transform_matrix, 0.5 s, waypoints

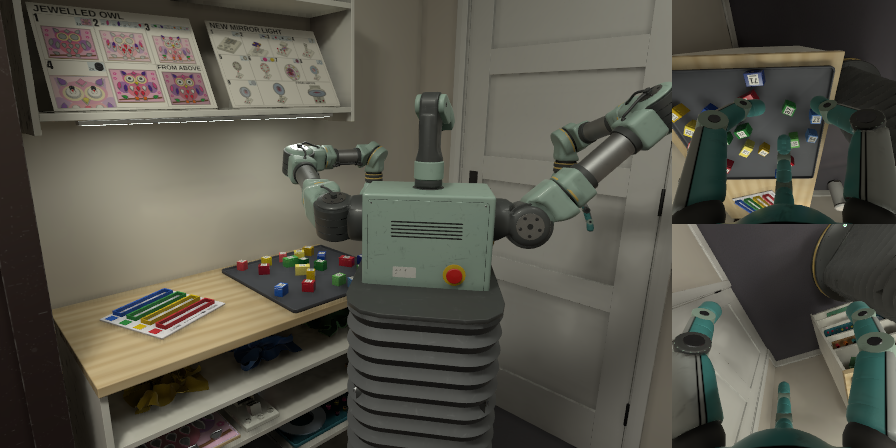R 347 -364 237, 0 0 -100, 0 100 0, 142, tips 0 -82 147, 71 41 147, -71 41 147. L 538 183 168, 0 0 -100, -18 -98 0, 56, tips 0 42 147, 29 -16 147, -29 -16 147. Base. Camera -1050 -6 584, 95 19 -25, 20 -98 -1
right matrix: -1.000 0.000 -0.002 0.347 0.000 1.000 0.003 -0.364 0.002 0.003 -1.000 0.237; gripper: 0.142; thumb: 0.000 -0.082 0.147; index: 0.071 0.041 0.147; middle: -0.071 0.041 0.147
left matrix: 0.984 -0.178 -0.002 0.538 -0.178 -0.984 0.002 0.183 -0.002 -0.002 -1.000 0.168; gripper: 0.056; thumb: 0.000 0.042 0.147; index: 0.029 -0.016 0.147; middle: -0.029 -0.016 0.147
base: 0.000 0.000 0.000

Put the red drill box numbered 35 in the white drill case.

right matrix: -1.000 -0.001 -0.001 0.347 -0.001 1.000 0.002 -0.364 0.001 0.002 -1.000 0.237
left matrix: 0.965 -0.261 -0.004 0.563 -0.261 -0.965 0.000 0.237 -0.004 0.001 -1.000 0.099; gripper: 0.036; thumb: 0.000 0.028 0.144; index: 0.018 -0.011 0.143; middle: -0.018 -0.011 0.143
